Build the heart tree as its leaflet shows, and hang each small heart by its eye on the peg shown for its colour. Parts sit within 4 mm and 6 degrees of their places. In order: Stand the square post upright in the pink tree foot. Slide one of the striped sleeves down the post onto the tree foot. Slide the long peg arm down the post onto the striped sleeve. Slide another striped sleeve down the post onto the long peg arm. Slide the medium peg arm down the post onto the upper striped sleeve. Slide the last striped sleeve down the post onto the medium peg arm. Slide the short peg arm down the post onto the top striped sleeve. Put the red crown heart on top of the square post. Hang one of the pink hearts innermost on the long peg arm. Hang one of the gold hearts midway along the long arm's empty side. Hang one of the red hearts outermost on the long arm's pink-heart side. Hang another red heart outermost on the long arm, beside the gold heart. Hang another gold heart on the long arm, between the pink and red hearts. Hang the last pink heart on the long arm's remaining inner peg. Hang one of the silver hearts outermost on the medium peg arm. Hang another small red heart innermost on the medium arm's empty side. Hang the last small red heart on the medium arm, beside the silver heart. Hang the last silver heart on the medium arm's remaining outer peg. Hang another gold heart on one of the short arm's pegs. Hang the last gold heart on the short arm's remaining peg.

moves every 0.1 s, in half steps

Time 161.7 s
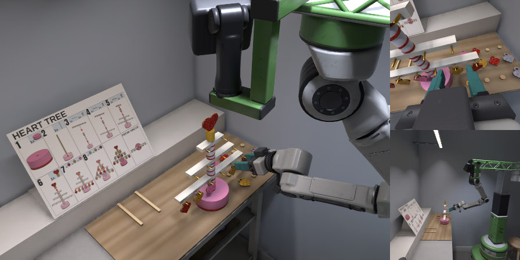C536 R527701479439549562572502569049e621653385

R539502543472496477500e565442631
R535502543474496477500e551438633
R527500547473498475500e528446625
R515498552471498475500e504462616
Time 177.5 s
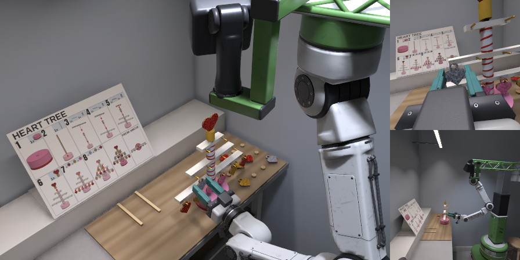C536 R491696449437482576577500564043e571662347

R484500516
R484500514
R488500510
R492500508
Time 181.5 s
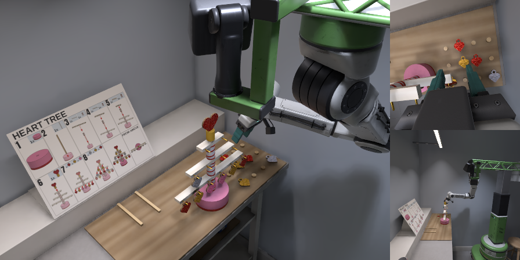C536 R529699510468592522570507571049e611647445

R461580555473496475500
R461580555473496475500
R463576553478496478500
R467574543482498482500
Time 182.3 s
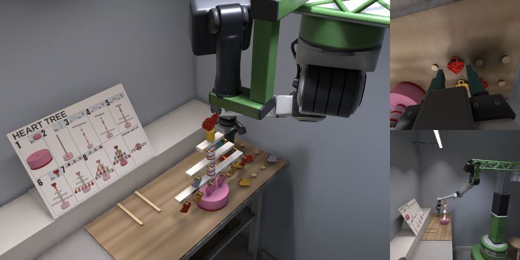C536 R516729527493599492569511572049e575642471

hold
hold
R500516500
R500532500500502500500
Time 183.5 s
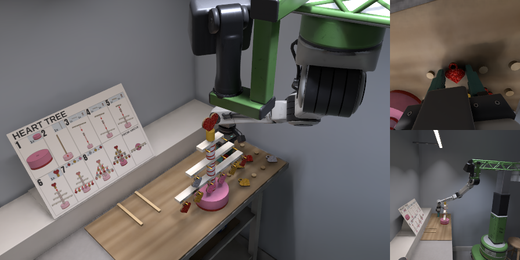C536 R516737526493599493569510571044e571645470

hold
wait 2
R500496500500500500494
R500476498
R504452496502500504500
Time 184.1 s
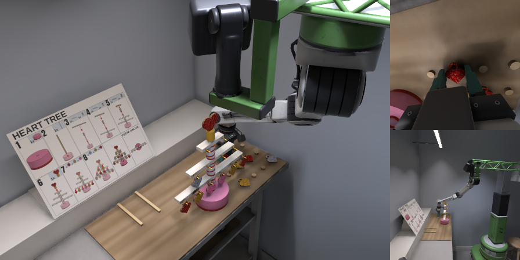C536 R516735526493599493569510571043e572644470

R514430488508500510500
R526416477514500516500
R535412467518500520500
R541414463520500524500
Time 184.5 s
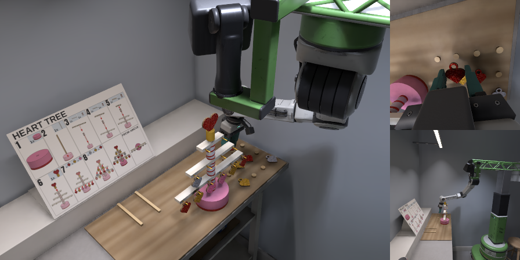C536 R521718522483598503569510572043e593645463

R541414461523500526500
R541414459523500526500
R543414459523500526500
R543414459523500526500
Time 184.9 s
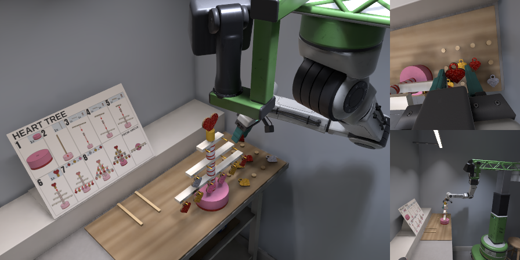C536 R530700513465592520567509574043e613648443

R539418459523498526500
R533426457525498528500
R525438455525500528500
R517450454525500528500
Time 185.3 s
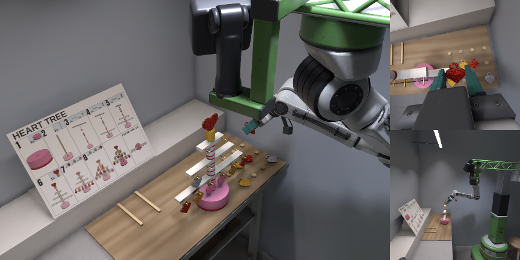C536 R537684504449578536565508575043e623649419

R507464454525500528500
R501476454525500528500
R491490452525498528500
R483504450525498526500
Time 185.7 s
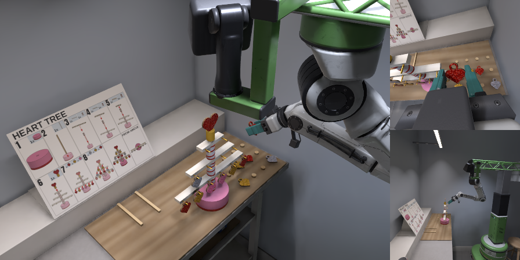C536 R537678494435558549564506577043e624652395

R475516448527500525500
R469526449527500527500
R463538447525500528500
R459544447525500528500
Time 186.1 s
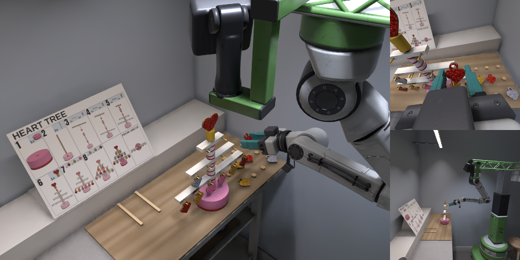C536 R530684483426534558563503578043e619653377

R455546447525500528500
R457544447525498528500
R461540453522498524500
R465534463520500520500
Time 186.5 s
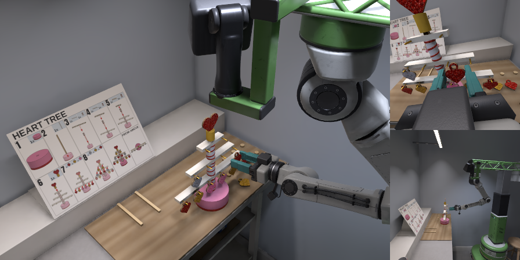C536 R521693472422509562562501579043e621652380

R466520485514500514500
R470508505
R482502510
hold
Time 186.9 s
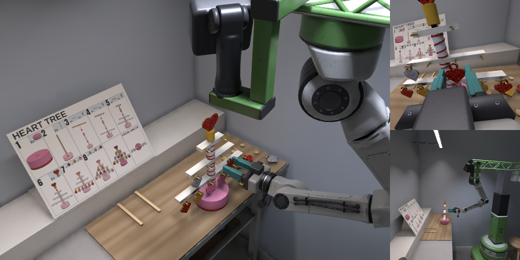C536 R515696471421500562562500579043e617656384

hold
hold
R494500508
R488500514500500502500
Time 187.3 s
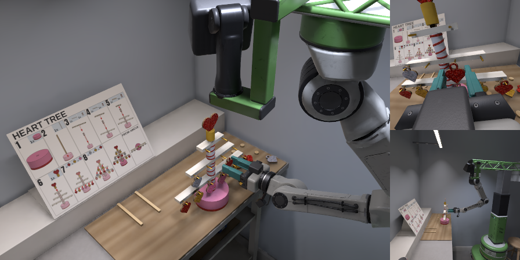C536 R514696472421500562562500579043e617657384

R482500516
R484500516
R488500512
R492500508
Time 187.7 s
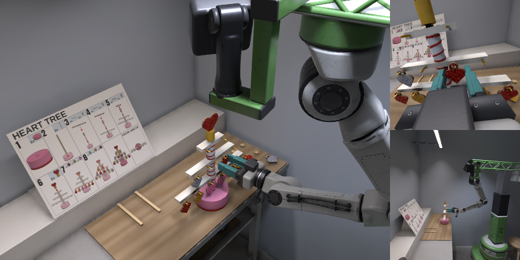C536 R511696475421500562562500579043e614659386

hold
R500502502
R500502500
hold
hold
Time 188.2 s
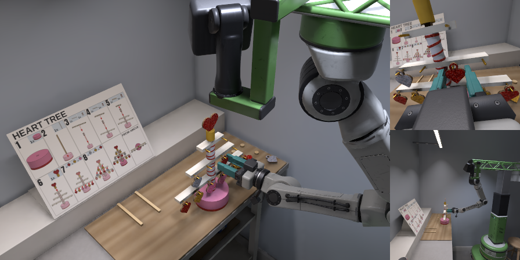C536 R511697475421500562562500579043e613660387

hold
R500500500500500500510
R500500500500500500506
hold
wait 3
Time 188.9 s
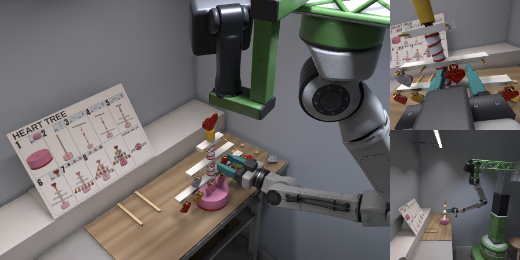C536 R511697475421500562562500579049e613660387

R510500492
R528500475
R540504475498498492495
R542510491494494478500
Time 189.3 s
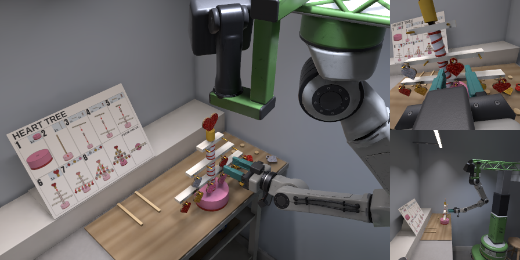C536 R517698471421504561561499579044e618656384

R538514509489492470500
R532516517489490466500
R528516523489488466500
R527516525487488466500
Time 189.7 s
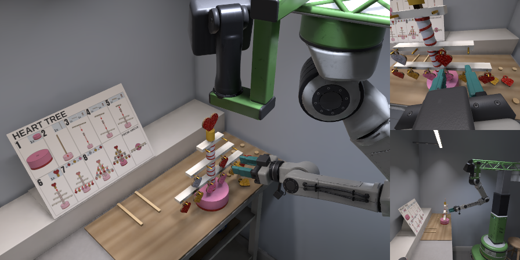C536 R523701475420525555554492583044e623652385

R527518525487490464500
R529518525489490464500
R531516527489490466500
R531516525489490466500
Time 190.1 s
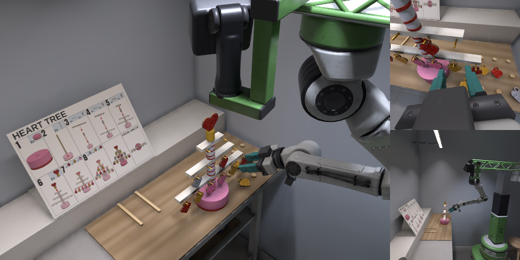C536 R530705481427553544544487589044e626649392

R529516525489490464500
R531514525489490464500
R533514525489490466500
R533514525487490466500e507484566
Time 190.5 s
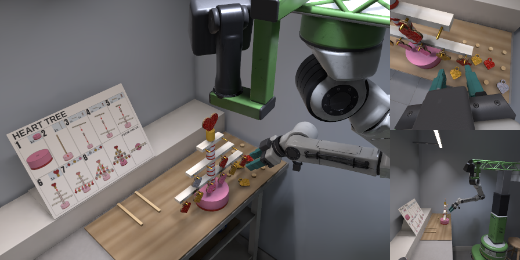C536 R537708486440573533533485593044e630645406

R531514527489490464500e491500556
R527514527489490464500e477514546
R525518532489490466500e473514555
R521520538487490466500e473506573
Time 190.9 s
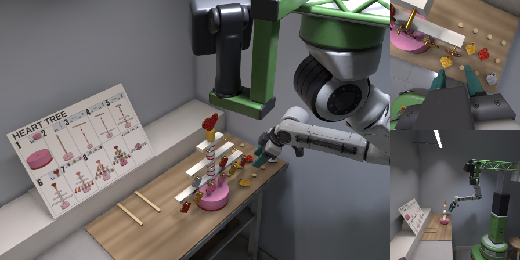C536 R543712493459589522522486597044e626647417

R513520544487490464500e462512577
R507520550489490464500e452508585
R501522556489490464500e450494599
R495524564489488464500
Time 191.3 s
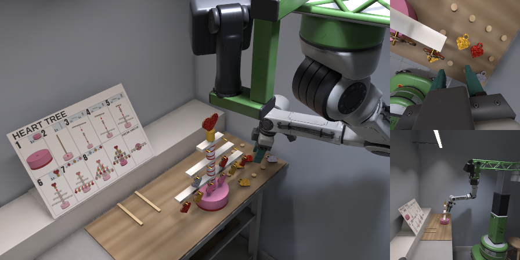C536 R544716502479597512512490599044e618647436

R489524570489488466500
R485522574491490466500e414490596
R485526570491490466500e404500580
R487534560491490470500
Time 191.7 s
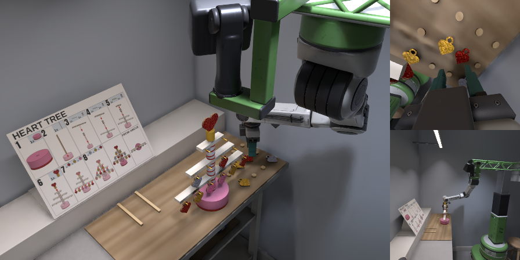C536 R541723519506600502501498600044e600644458

R493536546496494478500
R501536526498498488500
R504530508
hold
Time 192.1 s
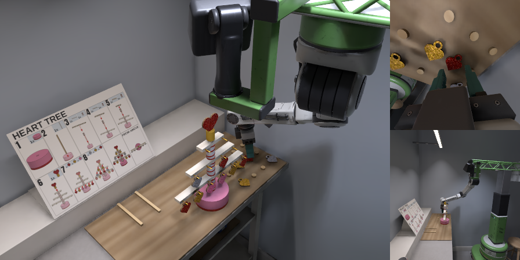C536 R541730524514599500499501600044e589644466

hold
R500500500
hold
R502510498
R504524498502498500500
